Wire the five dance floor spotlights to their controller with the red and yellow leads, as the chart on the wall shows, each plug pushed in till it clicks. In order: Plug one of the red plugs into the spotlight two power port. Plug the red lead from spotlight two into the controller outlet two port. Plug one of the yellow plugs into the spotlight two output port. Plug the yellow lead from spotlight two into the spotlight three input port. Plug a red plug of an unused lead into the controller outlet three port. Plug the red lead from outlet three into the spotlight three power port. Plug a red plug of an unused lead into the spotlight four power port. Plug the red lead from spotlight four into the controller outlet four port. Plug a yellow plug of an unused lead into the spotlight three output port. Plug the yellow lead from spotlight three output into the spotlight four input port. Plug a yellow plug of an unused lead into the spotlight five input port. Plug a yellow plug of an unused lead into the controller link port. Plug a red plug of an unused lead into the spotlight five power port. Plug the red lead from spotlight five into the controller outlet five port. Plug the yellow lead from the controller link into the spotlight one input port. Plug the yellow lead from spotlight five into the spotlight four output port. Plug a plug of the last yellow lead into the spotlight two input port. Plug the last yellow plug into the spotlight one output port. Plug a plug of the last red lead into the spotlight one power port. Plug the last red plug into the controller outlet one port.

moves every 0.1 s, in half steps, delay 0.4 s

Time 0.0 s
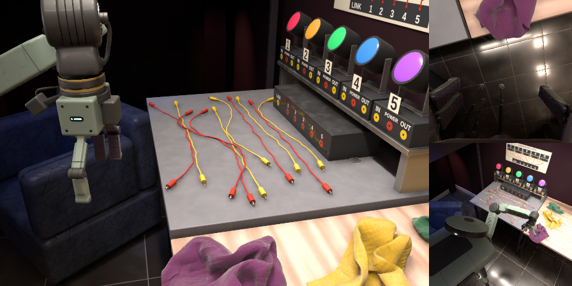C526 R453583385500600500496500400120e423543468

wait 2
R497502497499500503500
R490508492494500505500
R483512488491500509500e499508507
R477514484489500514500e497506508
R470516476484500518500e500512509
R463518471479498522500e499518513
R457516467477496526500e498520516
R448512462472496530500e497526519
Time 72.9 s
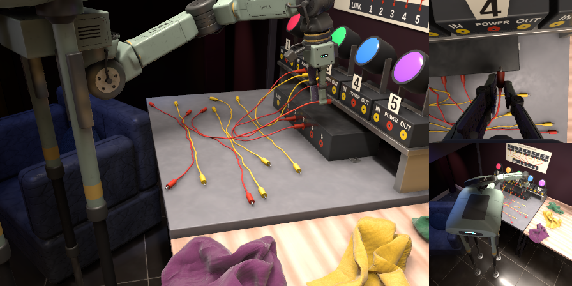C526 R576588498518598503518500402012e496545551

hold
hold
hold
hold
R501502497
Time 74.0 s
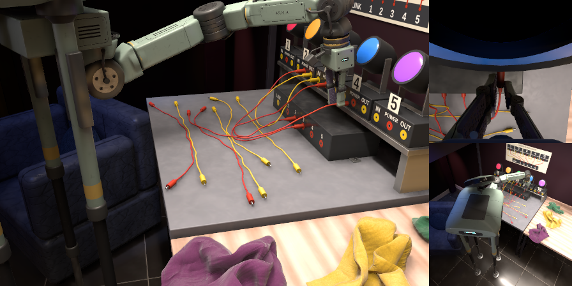C526 R584591499518598504520500402012e500547546

R503500503
R508500503
R512500501
R512500501
R512500503
R511502504499498498500
R512502503501498497500
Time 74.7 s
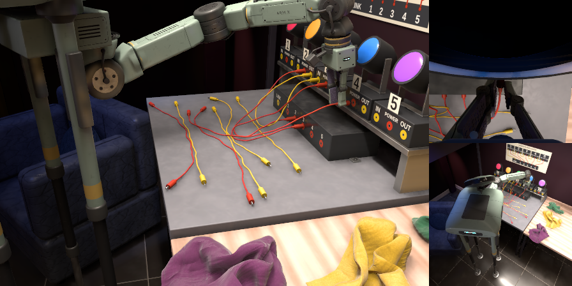C526 R586591499518598504520500402012e500548545

R517502503
R518502505500500496500
R520502506
R522502505
R520502506
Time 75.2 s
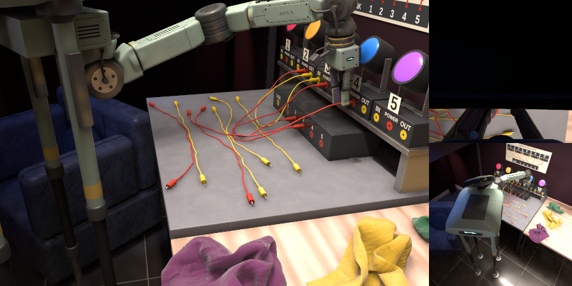C526 R588591500518598504521500402012e501548544

R518502505502500495500
hold
hold
R508502503
R499504503501500493514
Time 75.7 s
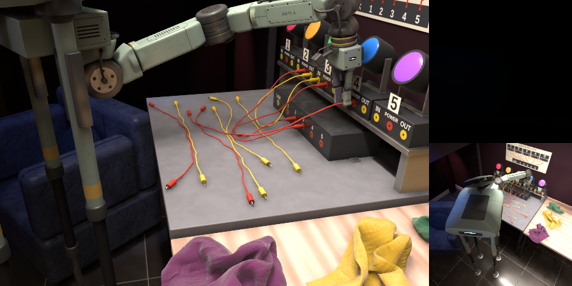C526 R589590500517598504520500402012e502549542

R498504501
R498502501
hold
hold
hold
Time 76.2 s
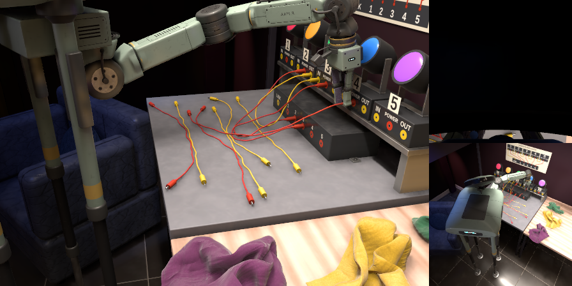C526 R589591500519598504520500402014e502549543

R498498501
R488490497
R472478495e485480516
R452468495498498501500e475472527
R434466504498492501500e465470540
R413478526499478503500e452474559
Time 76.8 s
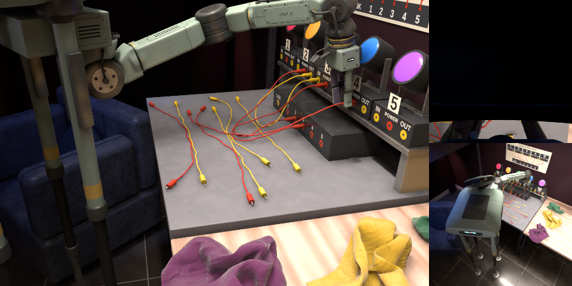C526 R588591500520598505520500402026e501548544

R399492552500462504500e437476574
R393502568498454505500e429482580
R390506572496452506500e430506584
R388508572496452506500e429516580
R387512575496450506500e417510575
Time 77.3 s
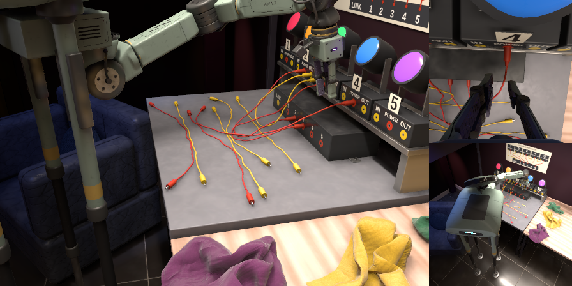C526 R574584502520598505527500404026e493542554

R389514574498450505500e409500565
R389518574498450505500e402500560
R389524574496450506500e396504556
R391530573496450506500e391510551
R391534573495448504500e383514546
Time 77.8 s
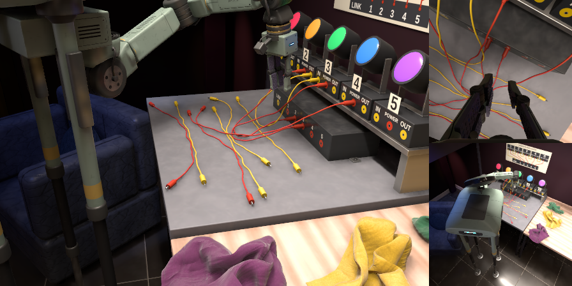C526 R543586522513599510568499427026e468542579

R392536571495450504500e377518538
R392542571495450504500e372524532
R393544570495450502500e369528520
R394546572495450502500e357516505
R399548568496452502500e362514492
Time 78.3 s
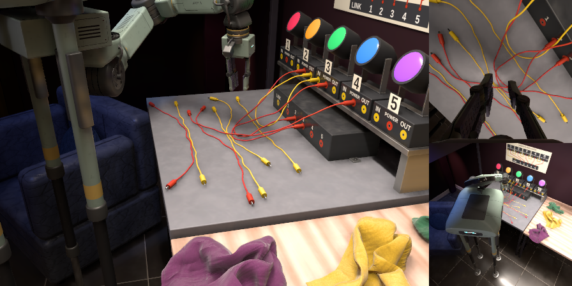C526 R518592539506599511591499459026e445544590

R412558557496462502500e383528489
R432562544498476501500e410536490
R456558529499486503500
R476542515
R492522506
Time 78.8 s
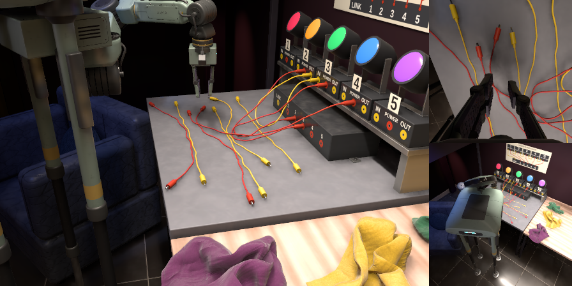C526 R488605559500600508600499506026e404551593

hold
R500500500500500500500
hold
R501502502
R501510508500498500500
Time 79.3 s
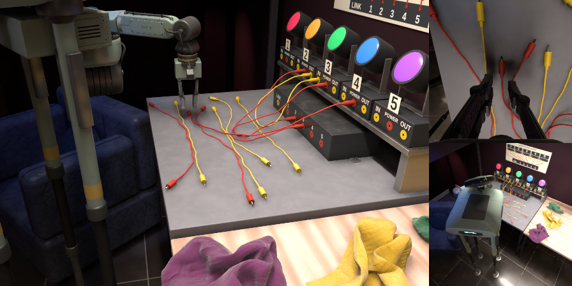C526 R479616564499600507599500514026e395556592

R502518514
R501528517500496500500
R501532513
R501530508
R501526502500500500474
R500516500
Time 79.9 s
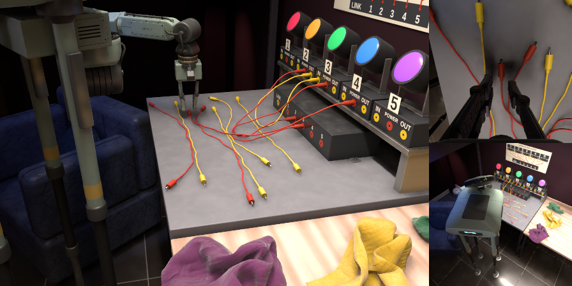C526 R480618566499600507599500515026e395557592

hold
hold
hold
hold
R500496500
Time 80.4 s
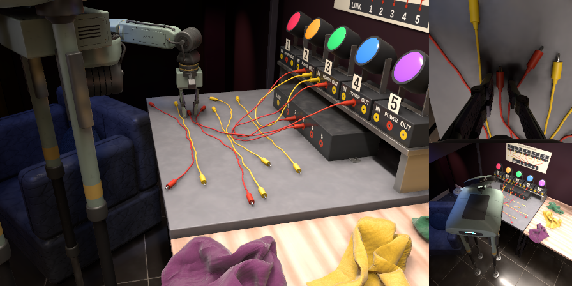C526 R480625568498600506599500517021e395561593

R500482500
R502462499
R514438492500506500500e514466498
R530424478500516500500e536456501
R558434454500534500500e577464511
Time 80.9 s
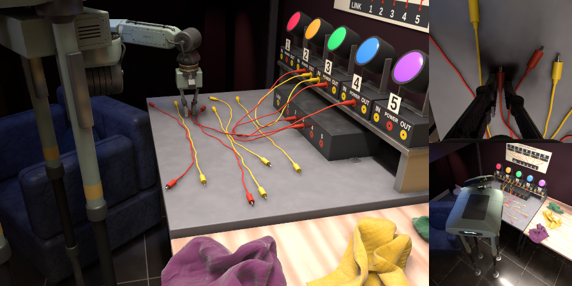C526 R480625568499600507599500517012e395561593

R586450433500550500500e615472516
R603464421500558500500e640480514
R604468418500560500500e641482502
R602474415499562498500e641488491
R602480410499564498500e637494482
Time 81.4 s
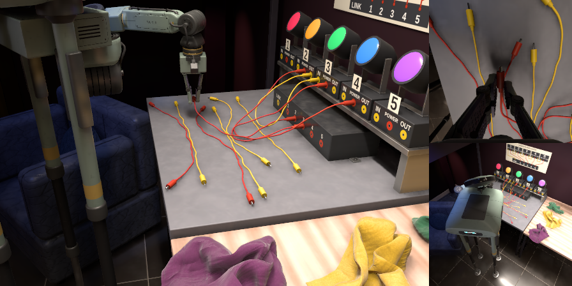C526 R488609561500600507600500500012e410552594

R599488407499566498500e633502473
R593496405501568497500e625508466
R591506400501572497500e623512456
R584514399499570498500e614520451
R586522398499570498500e611524444
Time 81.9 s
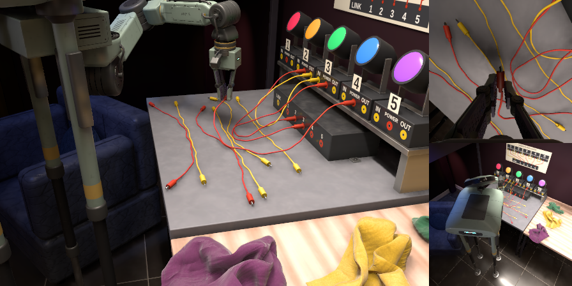C526 R513602541503600506587501451012e440549593

R584526409499562498500e598524440
R583538441499546498500e576530450
R579548475499526498500e551532466
R575552501
R568550511
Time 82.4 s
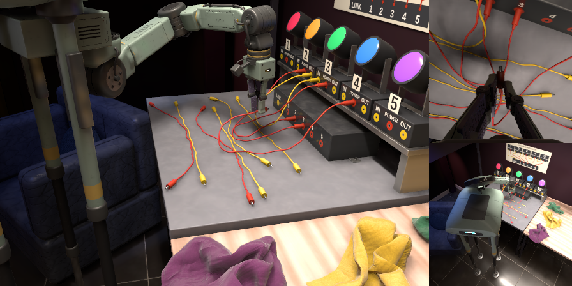C526 R536603515506600504542501409012e472552580

R554542513
R539532513
R522518510
R507506506499500498500
hold
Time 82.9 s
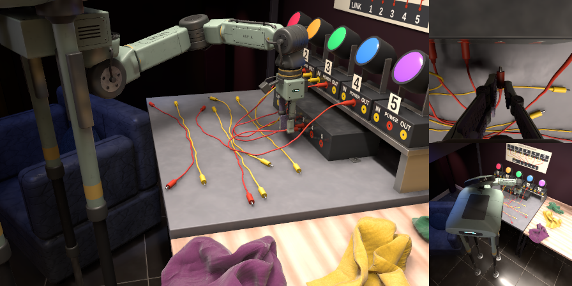C526 R556615507507600502520500402012e487560569

hold
hold
hold
hold
R501500502
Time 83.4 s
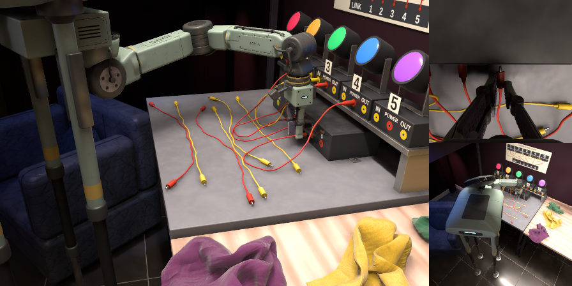C526 R561619509508600501520500402012e489563568

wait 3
R502500499
R504500500
R509500500
R510500502
R512500501
R512500501
R512500503
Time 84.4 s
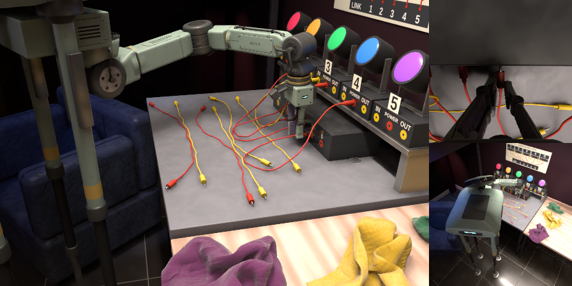C526 R561619509508600501520500402012e489563568

R512500503501500497500
R515500504
R520500504
R522500505500500496500
R523500507e501494497
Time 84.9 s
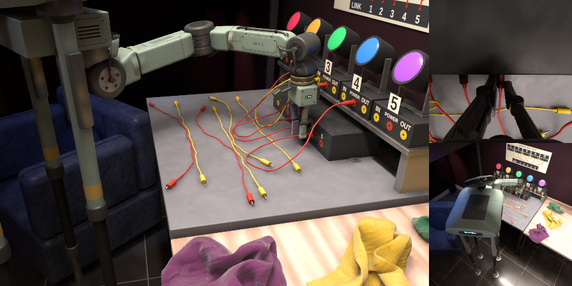C526 R564619509507600501520500402012e491563567

R520500506
hold
R520500506501500493500
hold
R518500505
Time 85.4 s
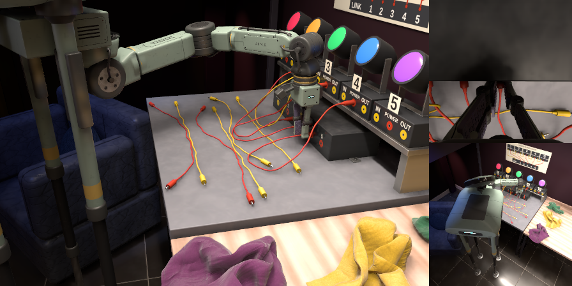C526 R565619509506600501520500402012e492563565

R511500504
R501500502501500493514
R498500501
hold
hold
hold
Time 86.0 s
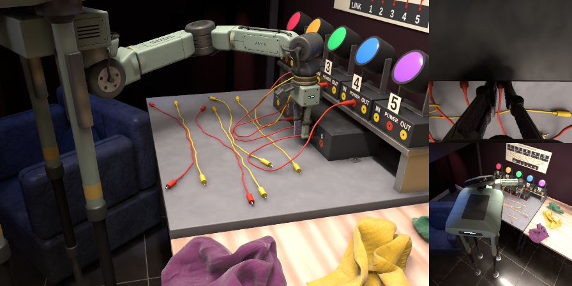C526 R565619509507600502520500402012e491563566

R490494498
R476486495
R455472492
R438462489e472470521
R424452488500498500500
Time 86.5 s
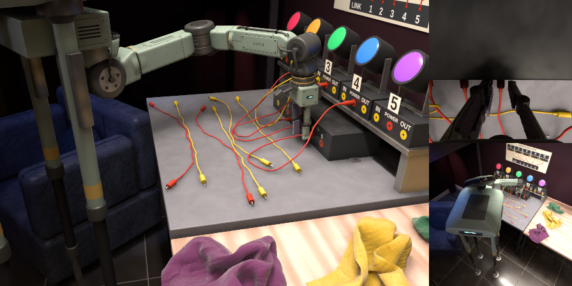C526 R565619510509600502520500402026e490562567

R417448491501496502500
R421454520499486503500
R433464561499472503500e432478548
R445474597499458503500e415482556
R457480614499452503500e412488553
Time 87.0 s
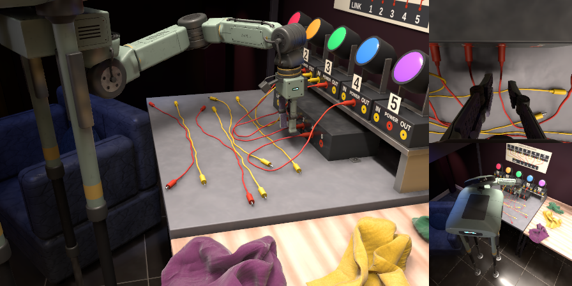C526 R553611507510599502521500402026e485557572

R464486619499448503500e413492546
R466490623499448503500e414494539
R468494624499448503500e418498533
R471496625501448502500e425500527
R474500623501448502500e433502521
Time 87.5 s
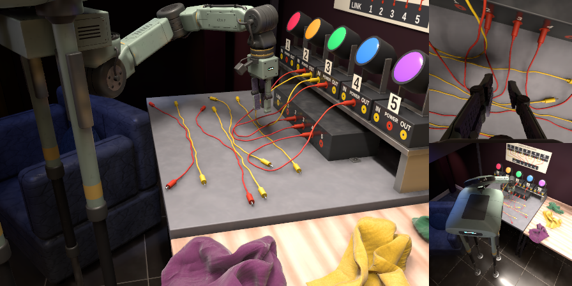C526 R536602525509600504546500411026e466552584

R478504626501446502500e439500516
R482510625500446500500e450502511
R485512627500444500500e458502508
R486516625500446500500
R488520624500448500500
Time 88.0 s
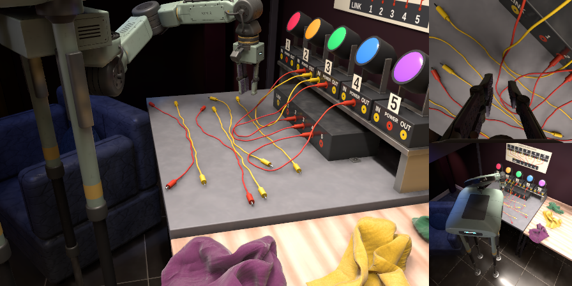C526 R529601557505600506582500443026e445552593

R490534603500460500500
R492552580503472501500e490524507
R495558553503484501500e494522505
R499548527e495520504
R500528511e499512503
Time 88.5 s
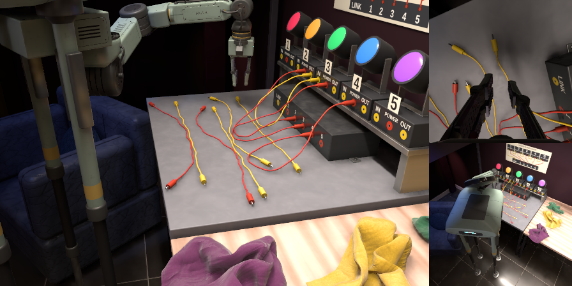C526 R524605593501600506600500493026e434556596

hold
hold
R501500497
hold
hold
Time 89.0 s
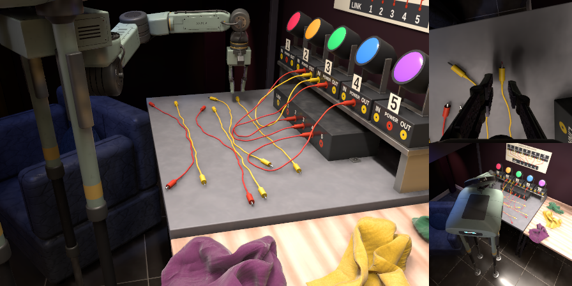C526 R523616603499600507600500503026e433560597

R502510499500498500500
R504522498500496500500
R505532498500496500500
R504532498500496500500
R502530499
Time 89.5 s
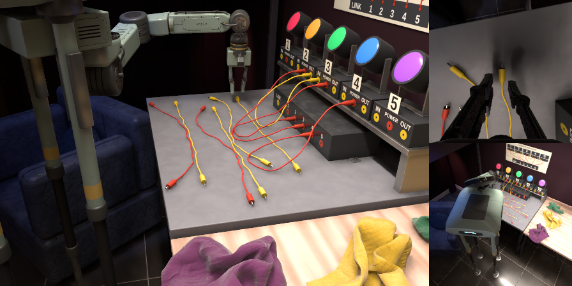C526 R523616603499600507600500502026e433560597

R500524500500498500474
R500514500
hold
hold
hold
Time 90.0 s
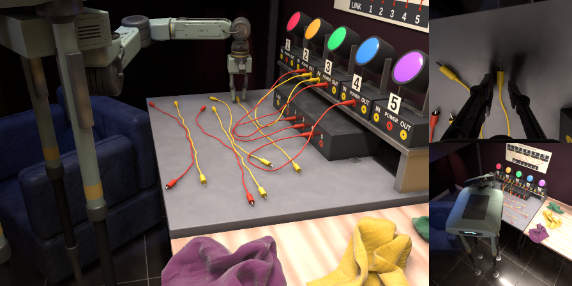C526 R524623603499600507600501506026e434564597

hold
R500498500
R500484500
R500464500e498476496
R501438497500502500500e499464494
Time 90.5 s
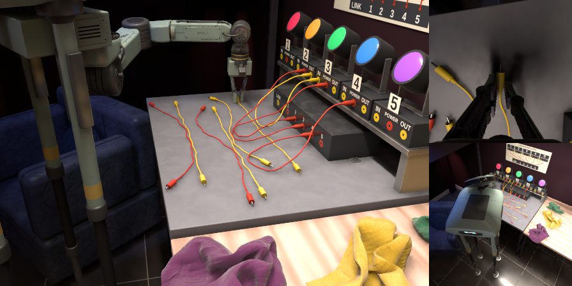C526 R524625603499600507600500506012e434565597

R501416493500504500500e503458492
R502398479501510502500e510452489
R502394462500518504500e513446485
R505400438501530506500e520448482
R507414418500538509500e527454481
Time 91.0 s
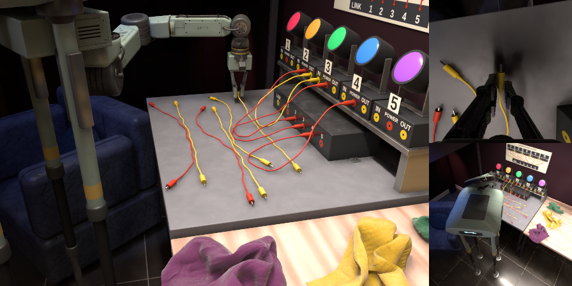C526 R524618603499600507600500506012e434560597

R509434397500548509500e535460480
R513452387502554510500
R523468380505558511500
R535478379505560511500
R550488383504558509500e587484463
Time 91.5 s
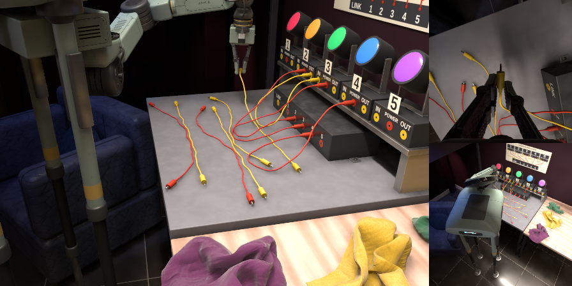C526 R525593590497600508599504485012e438548593

R563494386506558508500e596486455
R572500397505554506500e599492447
R581506402507554506500e600502440
R587512406508552503500e599506433
R590514411508548503500e591508428
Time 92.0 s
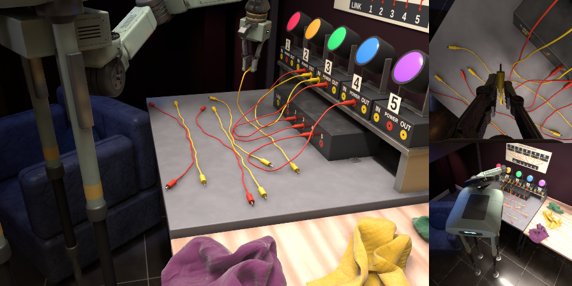C526 R532584560494599515578514438012e455541586

R592516421507546501500e583510425
R595518433506542499500e576514424
R590520462504528498500
R583520489504514498500
R565516508
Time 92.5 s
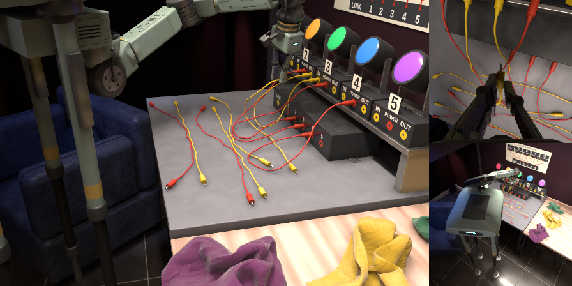C526 R553586534497597523540522411012e480541569

R544512511
R524508509
hold
hold
hold
